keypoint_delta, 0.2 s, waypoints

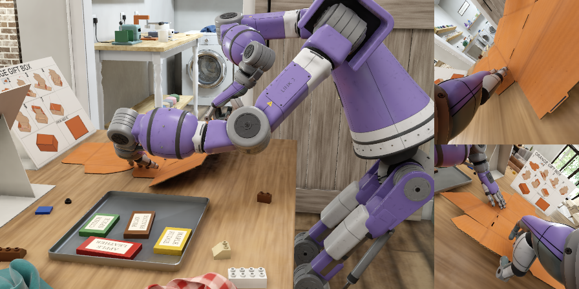R 35 360 1359, 12 99 -1, -99 12 12, 27, tips 17 18 106, 16 76 108, 6 43 74, -10 40 66. L -216 482 1226, -15 99 5, -10 3 -99, 29, tips 55 -104 74, 27 -143 97, 5 -153 102, -18 -145 98. Base. Camera 1248, 0 29 96, 100 -1 0

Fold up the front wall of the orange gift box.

R525507498469507503477497502t500500499i500499500m500500500r500500501 L504514506503497495502504466t500500500i500505505m512519516r501501500 B500500500
